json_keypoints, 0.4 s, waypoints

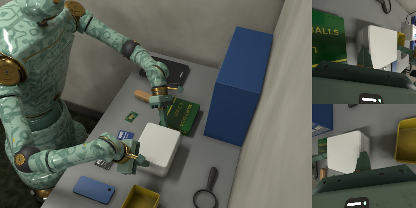R 714 -265 79, 46 44 -77, 22 -90 -38, 0. L 715 -58 71, 39 -57 -72, -27 -82 50, 0. Camera 949 -903 1067, -22 67 -71, 94 35 4
{"right": {"points": [659.1, -318.4, 171.1, 712.3, -256.3, 82.6, 716.6, -274.3, 74.9]}, "left": {"points": [668.2, 10.6, 157.9, 712.7, -65.9, 76.2, 718.0, -49.4, 66.2]}}

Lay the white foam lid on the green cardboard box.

{"right": {"points": [658.7, -315.0, 186.7, 711.7, -252.8, 98.3, 716.1, -270.7, 90.6]}, "left": {"points": [668.5, 6.5, 173.7, 712.8, -70.0, 92.0, 718.2, -53.6, 81.9]}}
